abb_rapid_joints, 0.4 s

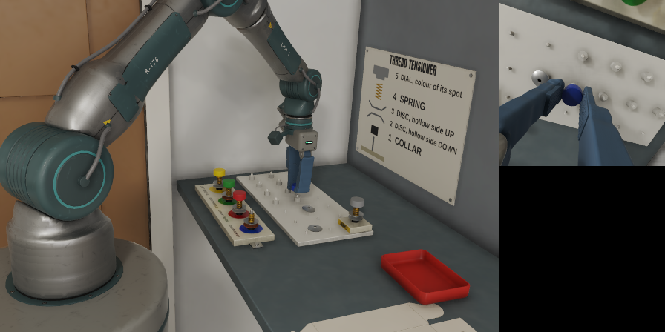R joints 19 45 85 -1 50 31, 623 -209 46, -1 0 -100, 76 65 -1, 28. Torso joints 123. Base. Camera -549 -507 517, 89 32 -33, 34 -94 2
MoveAbsJ [19.2,45.0,85.3,-0.6,50.1,30.8], vmax, fine, tool0;
g_MoveTo 28.2;
Set_torso [123.5];
Set_base [0.0,0.0,0.0];

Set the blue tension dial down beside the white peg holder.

MoveAbsJ [19.2,45.3,85.4,-0.6,49.4,30.8], vmax, fine, tool0;
g_MoveTo 0.2;
Set_base [0.2,0.0,0.0];
